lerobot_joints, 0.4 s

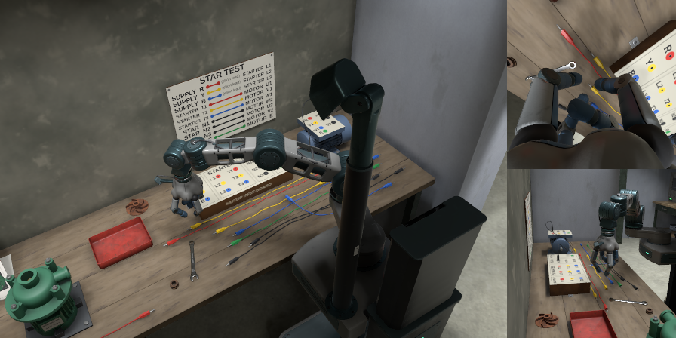R joints 23 -82 58 44 16 79 128, 511 365 899, 4 -4 -100, 10 -99 5, 0, tips 0 -35 158, 20 0 158, 0 -23 99, -20 0 158. Torso joints 563. Base. Camera -532 624 2006, 67 -32 -67, -49 -87 -7
{"j1.pos": 22.7, "j2.pos": -81.6, "j3.pos": 57.8, "j4.pos": 44.1, "j5.pos": 15.5, "j6.pos": 78.8, "j7.pos": 127.8, "grip.pos": 0, "thumb_x.pos": 0.0, "thumb_y.pos": -34.9, "thumb_z.pos": 157.9, "index_x.pos": 20.4, "index_y.pos": 0.0, "index_z.pos": 157.6, "middle_x.pos": 0.0, "middle_y.pos": -23.4, "middle_z.pos": 98.5, "ring_x.pos": -20.4, "ring_y.pos": 0.0, "ring_z.pos": 157.7, "t1.pos": 562.6, "forward.pos": 0.0, "left.pos": 0.0, "turn_left.pos": 0.0}

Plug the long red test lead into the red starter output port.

{"j1.pos": 11.6, "j2.pos": -72.7, "j3.pos": 69.7, "j4.pos": 32.7, "j5.pos": 2.6, "j6.pos": 77.8, "j7.pos": 147.1, "grip.pos": 0, "thumb_x.pos": 0.0, "thumb_y.pos": -34.1, "thumb_z.pos": 157.8, "index_x.pos": 20.4, "index_y.pos": 0.0, "index_z.pos": 157.7, "middle_x.pos": 0.0, "middle_y.pos": -23.4, "middle_z.pos": 98.9, "ring_x.pos": -19.5, "ring_y.pos": 0.0, "ring_z.pos": 157.2, "t1.pos": 562.8, "forward.pos": 0.0, "left.pos": 0.0, "turn_left.pos": 0.0}
